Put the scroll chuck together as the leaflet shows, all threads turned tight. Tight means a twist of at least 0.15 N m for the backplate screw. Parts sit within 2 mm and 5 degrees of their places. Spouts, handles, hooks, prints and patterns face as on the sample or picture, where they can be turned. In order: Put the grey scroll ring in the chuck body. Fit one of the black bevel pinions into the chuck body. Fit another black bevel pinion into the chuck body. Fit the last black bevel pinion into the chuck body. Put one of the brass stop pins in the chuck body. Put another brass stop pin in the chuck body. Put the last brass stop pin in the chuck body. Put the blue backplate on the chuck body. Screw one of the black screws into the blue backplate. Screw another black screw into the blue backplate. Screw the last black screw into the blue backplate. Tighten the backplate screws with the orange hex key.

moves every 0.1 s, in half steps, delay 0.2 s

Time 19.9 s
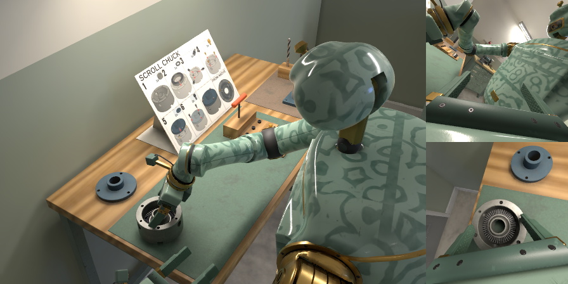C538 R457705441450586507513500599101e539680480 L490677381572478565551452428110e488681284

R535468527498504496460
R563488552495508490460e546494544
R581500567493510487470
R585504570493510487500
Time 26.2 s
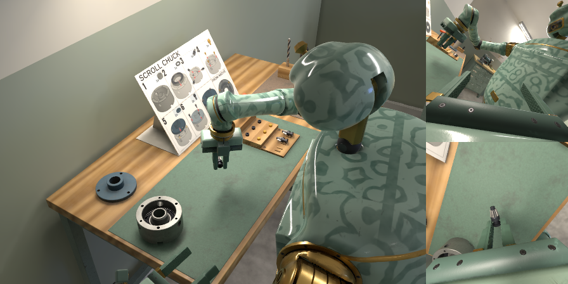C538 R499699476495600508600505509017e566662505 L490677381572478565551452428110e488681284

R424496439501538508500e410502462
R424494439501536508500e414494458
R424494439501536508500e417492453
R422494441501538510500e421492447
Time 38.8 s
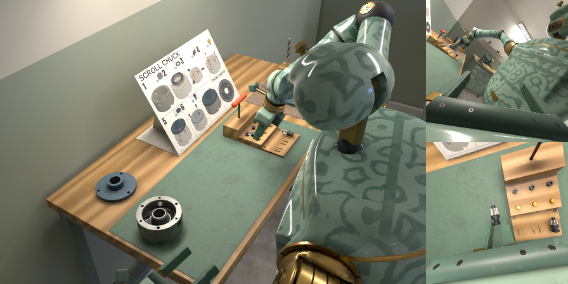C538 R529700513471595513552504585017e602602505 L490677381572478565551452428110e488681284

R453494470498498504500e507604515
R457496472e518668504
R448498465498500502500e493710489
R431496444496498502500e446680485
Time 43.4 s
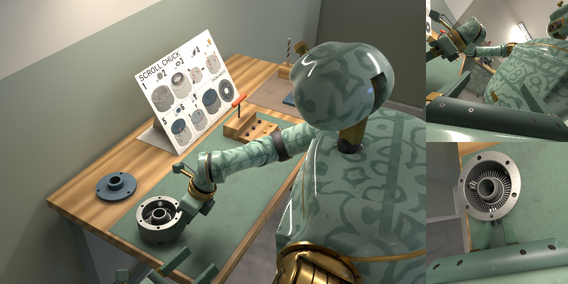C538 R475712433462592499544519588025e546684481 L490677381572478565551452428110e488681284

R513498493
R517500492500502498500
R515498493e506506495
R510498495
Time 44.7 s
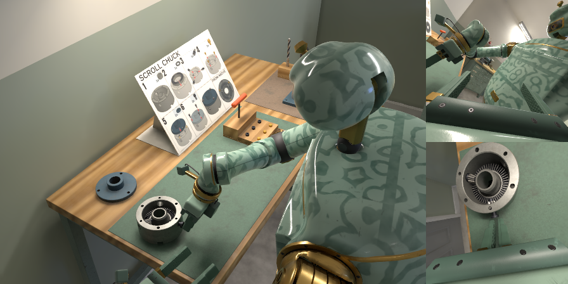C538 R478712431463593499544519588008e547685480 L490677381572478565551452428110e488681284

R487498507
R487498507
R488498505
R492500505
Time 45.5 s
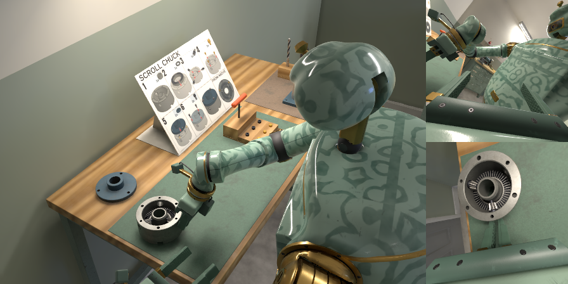C538 R475712433463593499544519588008e545684480 L490677380572478565551452428110e488681284

R514464499500500500529
R519446514500500498500
R522440538500502496500
R529460570499502494500e529468552
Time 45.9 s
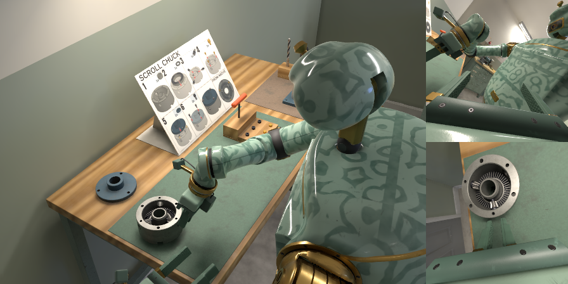C538 R477707433463593498544519588033e544682481 L490677381572478565551452428110e488681284

R537488593499502492500e561478555
R544502602499502492500e577480555
R544504602499502492500e579476549
R542506601499502490500e578472543
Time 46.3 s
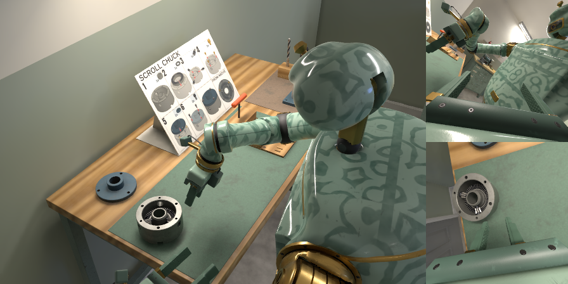C538 R483700448467594499546518587037e550676491 L490677381572478565551452428110e488681284

R542506603501502490500e576468537
R546506600501502490500e575466533
R551504600501502492500e575464529
R555504597501502492500
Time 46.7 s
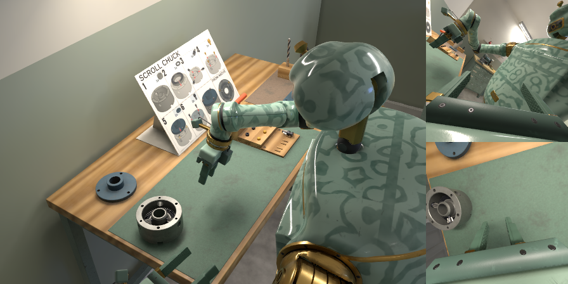C538 R492701470473596499548515586037e566670501 L490677380572478566551452428110e488680283

R559504593501502490500
R565504590499502490500
R570506586499502490500
R576506581501502490500
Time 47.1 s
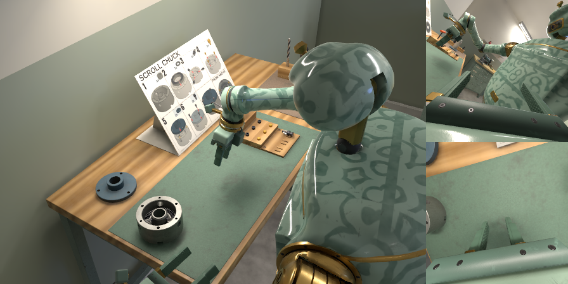C538 R503702490479598499550511586037e582662507 L490677381572478566551452428110e488681283

R582506579501502490500e569416508
R585504574499502492500
R589504568499502492500
R590502562501500490500e514328495
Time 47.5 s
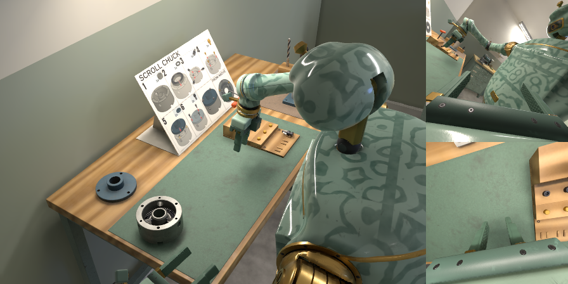C538 R519704508486599499552508585037e598646509 L490677381572478565551452428110e488681283

R592500560501502490500
R596500559501504492500
R598502559501502492500
R598504557501502492500
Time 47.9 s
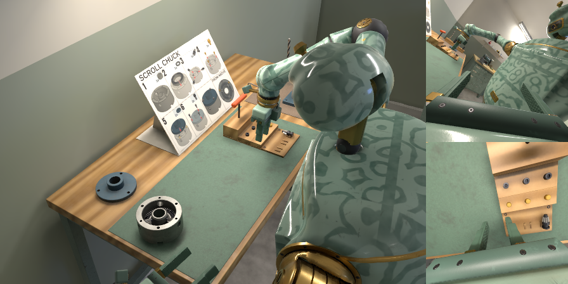C538 R538704521492600500553504585037e603614509 L490677380572478565551452428110e488681283

R596506555499502490500
R583516549499502492500
R566528538501500494500
R538530523502500496500
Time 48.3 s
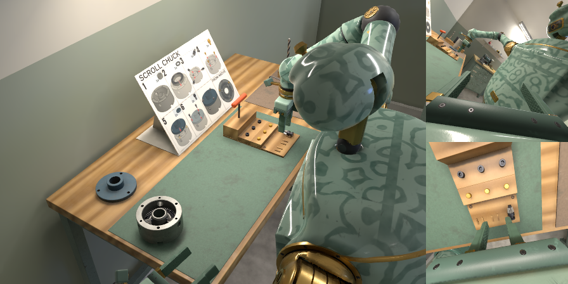C538 R558706533498600500555501584037e606604504 L490677381572478565551452428110e488681283

R515522507
hold
R500502498
hold
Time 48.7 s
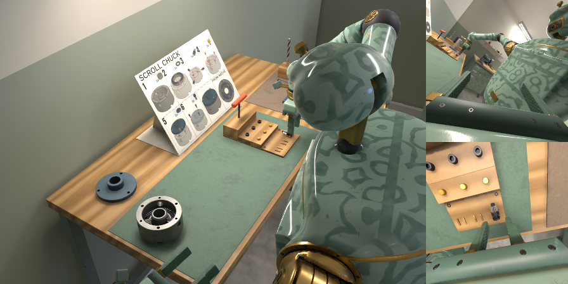C538 R565711537500600500555500584037e607607505 L490677381572478565551452428110e488681283

hold
hold
R500514500
R498528498498498500500
R498530498
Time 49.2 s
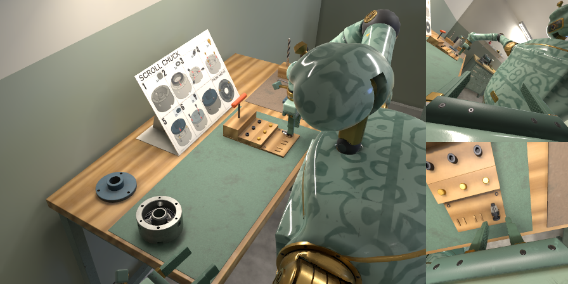C538 R565711537500600501555500583037e607607505 L490677381572478565551452428110e488681283

R500522500
R500512500
hold
R500500500
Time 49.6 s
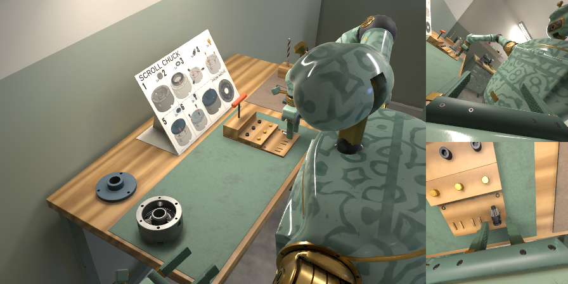C538 R564717537500600499554500584037e607612506 L490677381572478565551452428110e488681283

R502500500500500500464
hold
hold
hold
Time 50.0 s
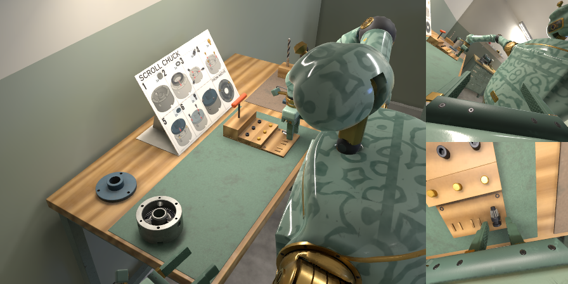C538 R564717537500600500554500584026e607612507 L490677381572478565551452428110e488681283

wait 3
Re508508499
Re516514497
Re516516497
Re514516497
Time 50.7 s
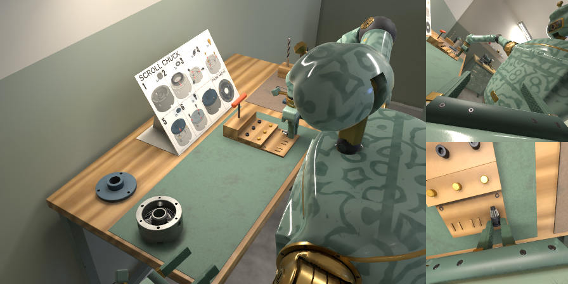C538 R565717537500600500554500584017e607613507 L490677381572478565551452428110e488681283

R498490498e516508495
R498474498e515498493
R498450498500502500500
R496428496500508500500
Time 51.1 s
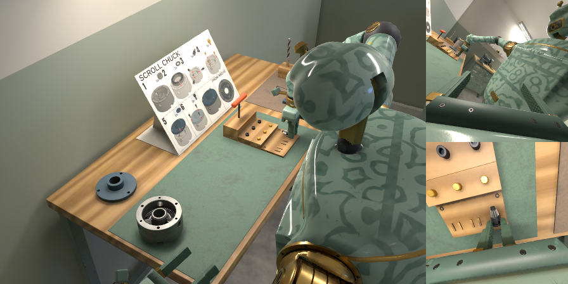C538 R564717537500600500554500584017e611616506 L490677381572478565551452428110e488681283

R479430488500524502500
R457452474498544504500
R438476460499568506500e482488506
R419490449497588508500e473498513
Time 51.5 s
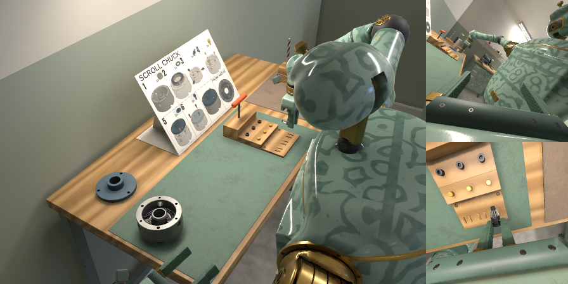C538 R562704536499600500561500579017e613609503 L490677381572478565551452428110e488681284

R408496442495598511500
R404496439493602511500
R404494439491604511500
R402494439489606511500
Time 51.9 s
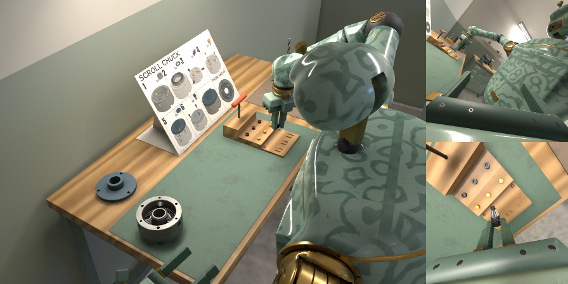C538 R547701526494600500594506532017e609609505 L490677381572478565550452428110e488681284

R404494439485604509500
R404494441485604509500
R402494441483606510500e450654505
R400494441483606512500e429628497
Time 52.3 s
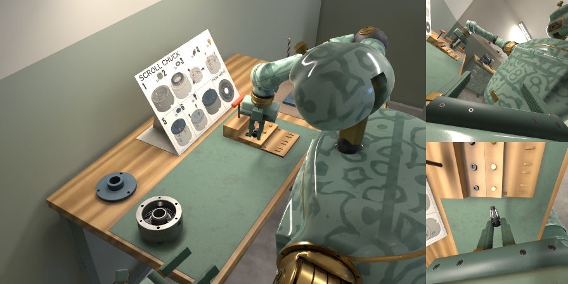C538 R527700513486599499590512459017e603624510 L490677381572478565551452428110e488681284

R400494437481604510500
R404494437477604510500
R404494439475602510500
R406494438473602511500
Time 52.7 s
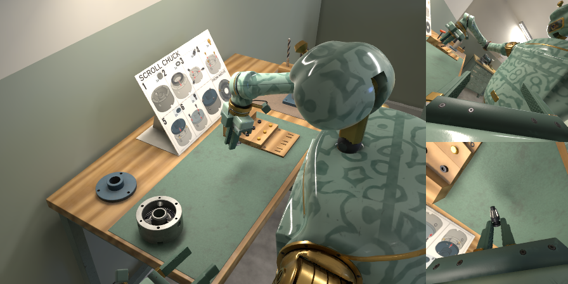C538 R506699500478598499536507407017e590652509 L490677381572478565551452428110e488680284

R404492439471602509500
R404492439469602509500
R404494439467600511500e411532468
R406494438465600511500e414530462
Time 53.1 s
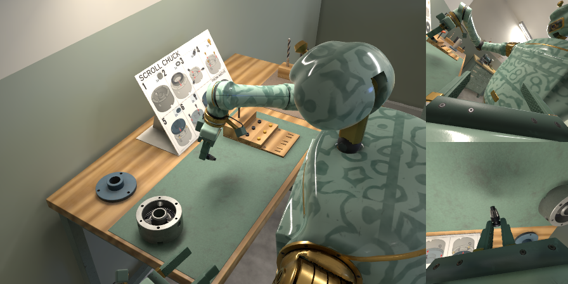C538 R486698487471596499464488408017e570662506 L490677381572478565551452428110e488680284

R410504442465596509500e422528457
R415518446465590509500e431530450
R436542458471570509500
R466568477482540506500
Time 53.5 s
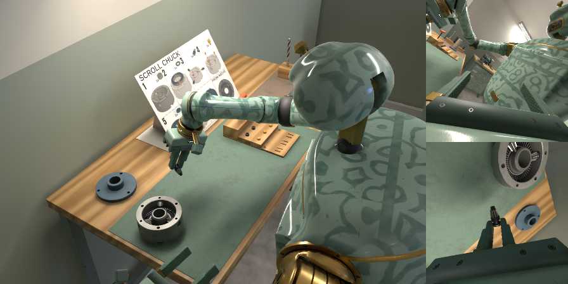C538 R466697474465593498415467459017e551667498 L490677381572478565550452428110e488681284

R489570493492516503500
R500548500
R504524502
hold
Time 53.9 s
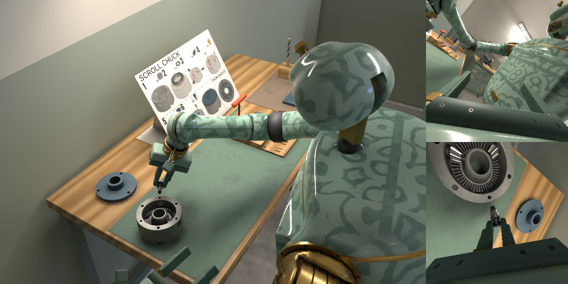C538 R456708468461592498408461494017e545675490 L490677381572478565551452428110e488681284

hold
hold
hold
hold
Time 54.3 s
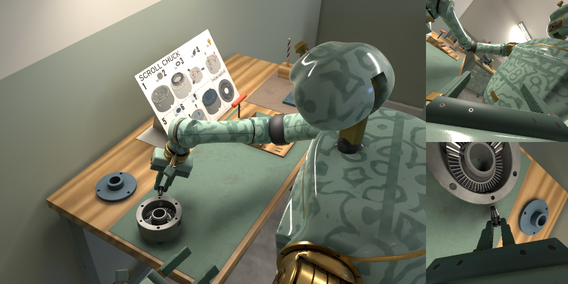C538 R457712468461592498408460494017e546676489 L490677381572478565551452428110e488681284

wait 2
R501498490502500500500
R502498482
R502498474502500502500
R501500472
R502498474
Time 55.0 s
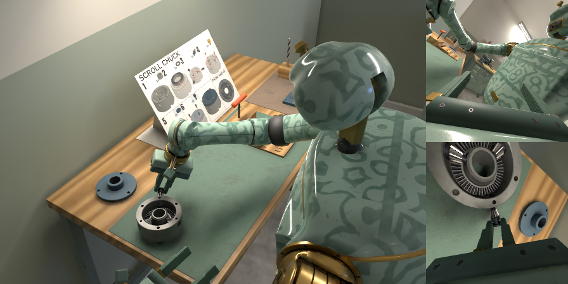C538 R457711466461592499408461494017e546676489 L490677381572478565551452428110e488681284

R502498478
R502498480
R502500482
hold
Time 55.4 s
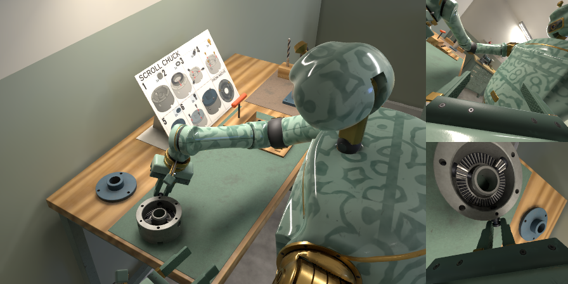C538 R457711461460592499409460494017e545677487 L490677381572478565551452428110e488681284

hold
hold
R500498500500500500510
R500498500500500500508
hold
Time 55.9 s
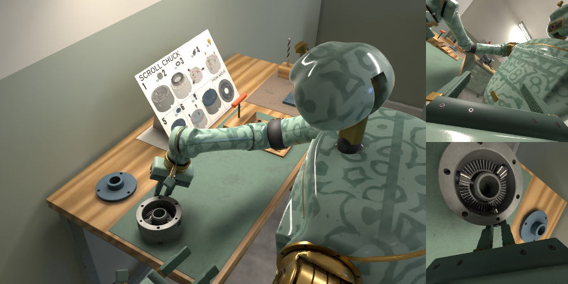C538 R457712459460592499409460494017e544678486 L490677381572478565551452428110e488681284

hold
R502500504
R501498510
R501498514498502500500
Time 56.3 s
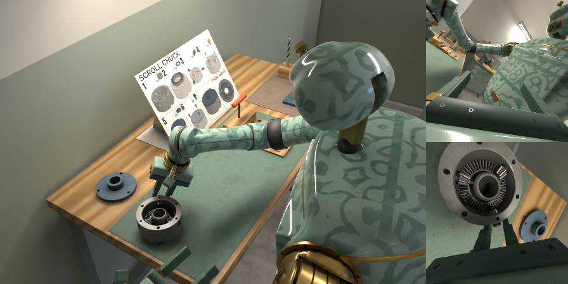C538 R457711459460592499409460494025e544678486 L490677381572478565551452428110e488681284

R499498516
R501498514
hold
hold
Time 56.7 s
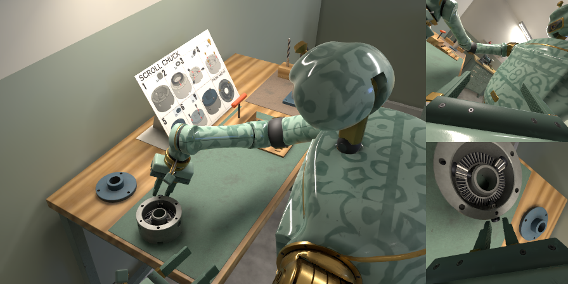C538 R457711462460592499408460495025e545677487 L490677381572478565551452428110e488681284

R500500500500500500484
hold
hold
hold
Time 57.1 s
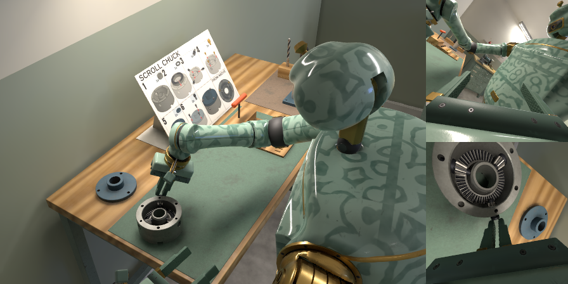C538 R457711463460592498408460495008e545677488 L490677381572478565551452428110e488681284

R500498498
R501498492
R501500486
R502500484
R503500486
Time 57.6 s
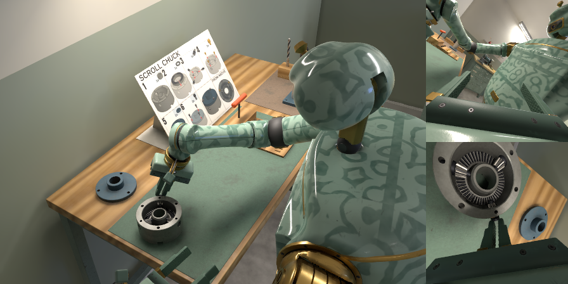C538 R457711462460592499408460495008e545677488 L490677381572478565551452428110e488681284

R501498488
R501498490
hold
R502500498
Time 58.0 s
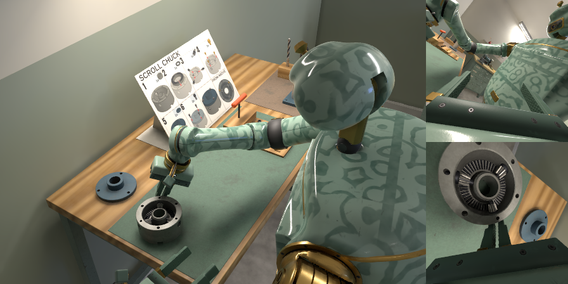C538 R457711459460592499408460495008e544678487 L490677381572478565551452428110e488681284

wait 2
R501484506
R501466516500498498518
R508446521504490500500
R518442522512480499500
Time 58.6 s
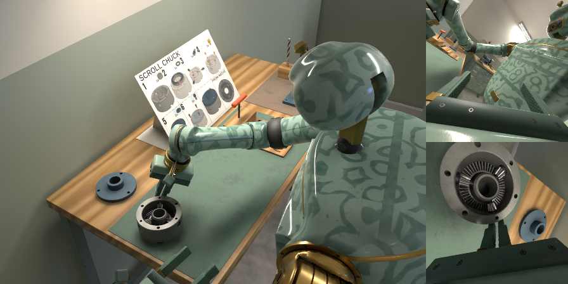C538 R457709459460592498408460495009e544677487 L490677381572478565551452428110e488681284

R535460531524460498500
R550486546536440495500
R566500560543422492500
R575504567547412490500
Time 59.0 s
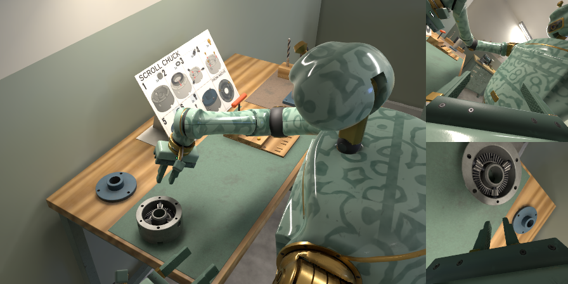C538 R462700465461592502412463471026e545671493 L490677380572478565551452428110e488681284

R579506569549410485500
R579506569549408483500
R579506571548408479500e579472531
R577504571548408477500
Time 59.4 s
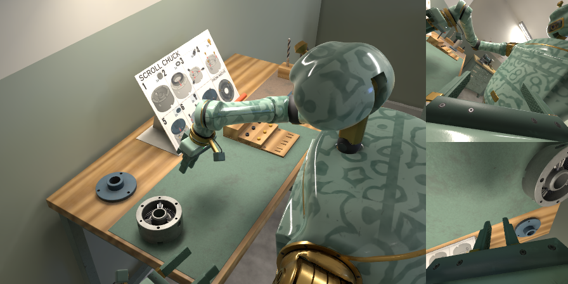C538 R478701480464593511448490415026e560666502 L490677381572478565551452428110e488681284

R579506571546408476500
R579504571546408474500
R579504571545408470500
R579504569543408468500
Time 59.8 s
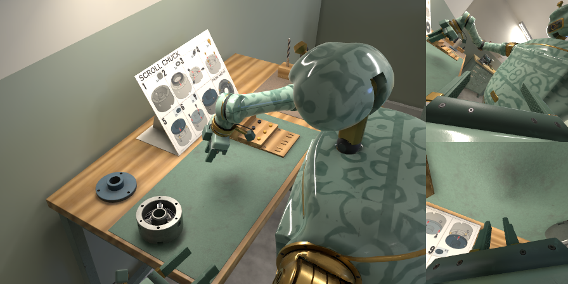C538 R494702495469593521513526404026e577659508 L490677381572478565551452428110e488681283

R579504569541408466500
R579504571541408462500
R579504569540410460500
R579504569540410458500
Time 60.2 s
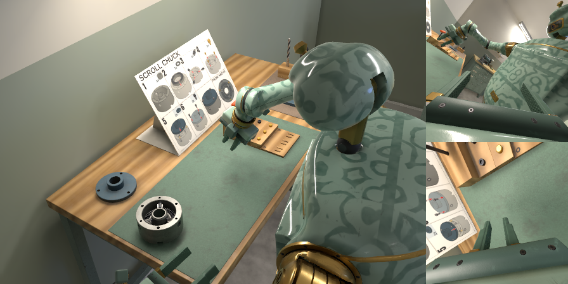C538 R510703510473591531574540445026e593645511 L490677381572478565551452428110e488681283

R577504567536412456500
R572504566534418457500
R559512553527434465500
R544522538520452474500
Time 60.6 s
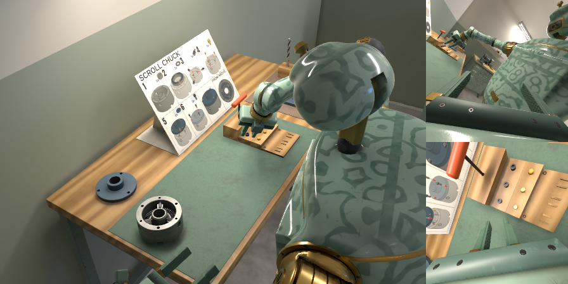C538 R526704524477589540597519512026e604629510 L490677381572478565551452428110e488681283

R524524520511474485500
R509520505
R502512498
R500504500
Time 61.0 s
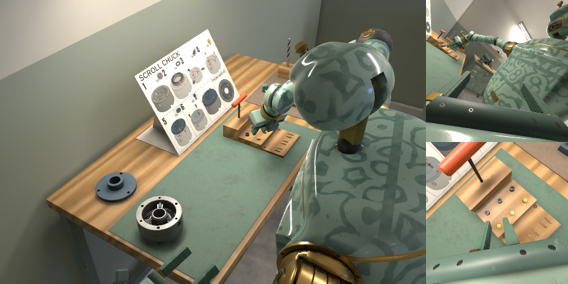C538 R534708531479587545591500542026e607622508 L490677381572478565551452428110e488681283

hold
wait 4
R500506500502500500500
R500516500
R502520498
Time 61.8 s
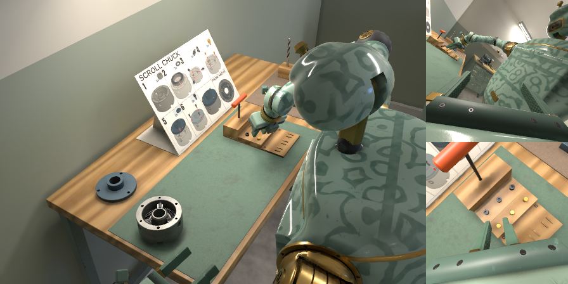C538 R534709531479587545591500542026e607623508 L490677381572478565551452428110e488681283

R500518498
hold
hold
R502500500
